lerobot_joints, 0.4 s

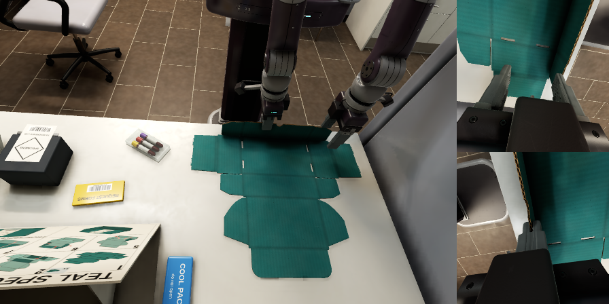R joints -25 45 29 93 28 11 -93, 397 -11 64, 1 10 -99, 100 1 1, 3. L joints -3 35 40 82 4 24 -91, 448 163 100, -1 -3 -100, -100 -1 1, 65. Torso joints 749. Base. Camera 872 -184 607, -56 8 -83, 0 99 10
{"right_j1.pos": -24.9, "right_j2.pos": 45.1, "right_j3.pos": 29.3, "right_j4.pos": 93.1, "right_j5.pos": 28.1, "right_j6.pos": 10.7, "right_j7.pos": -93.0, "right_grip.pos": 3, "left_j1.pos": -3.0, "left_j2.pos": 34.7, "left_j3.pos": 40.1, "left_j4.pos": 82.3, "left_j5.pos": 4.2, "left_j6.pos": 23.6, "left_j7.pos": -90.6, "left_grip.pos": 69, "t1.pos": 748.6, "forward.pos": 0.0, "left.pos": 0.0, "turn_left.pos": 0.0}

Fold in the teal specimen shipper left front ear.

{"right_j1.pos": -24.9, "right_j2.pos": 45.5, "right_j3.pos": 28.8, "right_j4.pos": 93.0, "right_j5.pos": 27.5, "right_j6.pos": 11.1, "right_j7.pos": -92.4, "right_grip.pos": 0, "left_j1.pos": 0.3, "left_j2.pos": 25.3, "left_j3.pos": 48.4, "left_j4.pos": 96.6, "left_j5.pos": 1.5, "left_j6.pos": 13.4, "left_j7.pos": -91.5, "left_grip.pos": 56, "t1.pos": 748.5, "forward.pos": -0.1, "left.pos": 0.0, "turn_left.pos": 0.0}
